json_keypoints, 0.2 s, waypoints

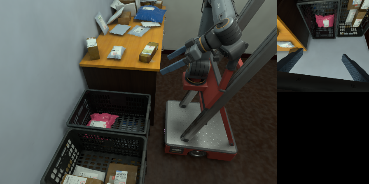R 353 314 1044, 75 -12 -65, 21 98 5, 128. Camera 378 977 1495, 13 -71 -70, -99 -15 -3
{"arm": {"points": [263.1, 329.1, 1122.3, 337.1, 241.9, 1039.9, 368.1, 386.4, 1047.7]}}

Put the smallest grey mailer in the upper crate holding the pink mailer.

{"arm": {"points": [291.9, 305.9, 1114.0, 345.4, 217.0, 1018.6, 409.0, 347.5, 1047.4]}}
